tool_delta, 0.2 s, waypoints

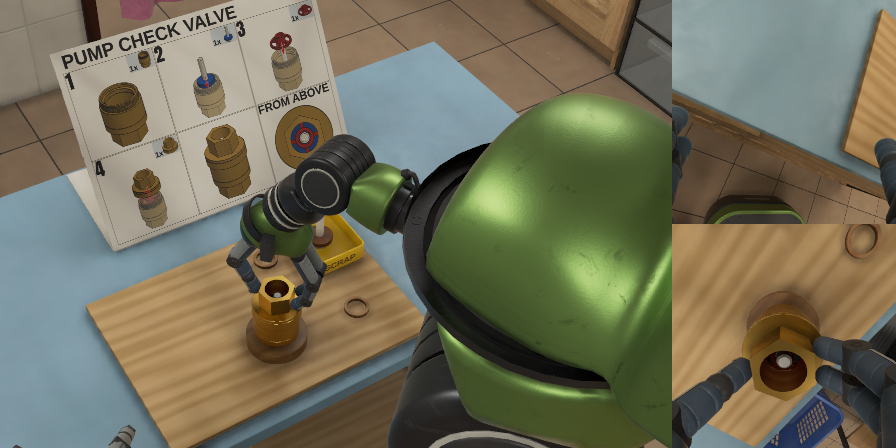R -34 1010 866, 1 100 0, 97 0 -26, 43, tips 0 -31 145, 12 29 146, -12 30 146. L -239 1027 582, -20 81 56, 59 -35 72, 126, tips 0 75 145, 12 -74 147, -12 -74 147. Camera 1128, 3 71 70, 100 -4 0

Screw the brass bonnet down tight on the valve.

R500500500500500444509t500496500i500505500m500504500 L500500500500500500500
